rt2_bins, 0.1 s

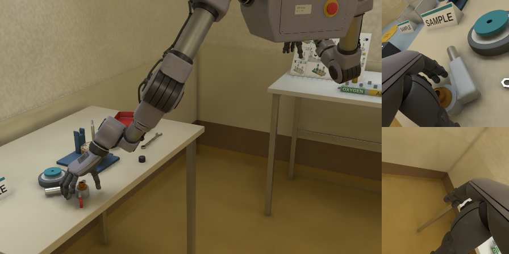R 522 -339 325, 0 0 -100, 100 0 0, 96, tips 15 -12 123, 26 105 124, 5 106 125, -16 106 122, -40 102 103. L 167 639 25, 0 0 -100, 8 -100 0, 90, tips 14 4 124, 25 -100 125, 5 -100 126, -15 -98 122, -38 -96 106. Base. Camera -1124 726 737, 88 -31 -37, -34 -94 0

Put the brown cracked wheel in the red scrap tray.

0 128 128 128 128 128 128 0 128 128 128 128 128 128 128 128 128 128 128 128 128 128 128 128 128 128 128 128 128 0 128 130 126 128 124 126 128 125 126 128 125 126 127 127 127 128 128 128
